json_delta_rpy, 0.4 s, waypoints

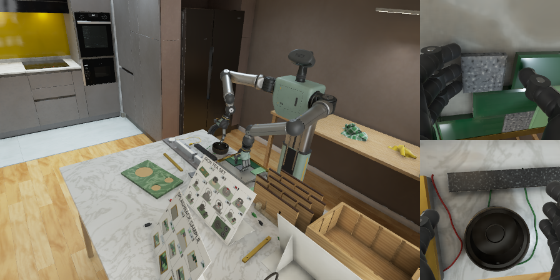R 488 -321 154, 42 -8 -91, -1 -100 9, 114, tips 0 -66 145, 23 65 147, 0 65 146, -23 65 147. L 482 -46 48, -1 -19 -98, -1 -98 19, 62, tips 0 41 145, 23 -38 147, 0 -39 147, -23 -39 147. Base. Camera 1661 1023 1080, -56 -68 -47, -79 61 7

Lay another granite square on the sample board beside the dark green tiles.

{"right": {"position": {"x": 0.0, "y": 0.1, "z": -0.1}, "thumb": {"thumb_x": 0.0, "thumb_y": 0.3, "thumb_z": 0.3}, "index": {"index_x": 0.0, "index_y": -0.3, "index_z": 0.1}, "middle": {"middle_x": 0.0, "middle_y": -0.3, "middle_z": 0.1}, "ring": {"ring_x": 0.0, "ring_y": 0.1, "ring_z": -0.1}}, "left": {"position": {"x": -3.6, "y": -14.3, "z": 0.1}, "rotation": {"roll": 0.0, "pitch": 0.0, "yaw": 0.1}, "grip": 0.49, "index": {"index_x": 0.0, "index_y": -0.3, "index_z": 0.0}, "middle": {"middle_x": 0.0, "middle_y": -0.3, "middle_z": -0.1}, "ring": {"ring_x": 0.0, "ring_y": -0.5, "ring_z": 0.0}}, "base": {"forward": 0.0, "left": -0.1, "turn_left": 0.0}}
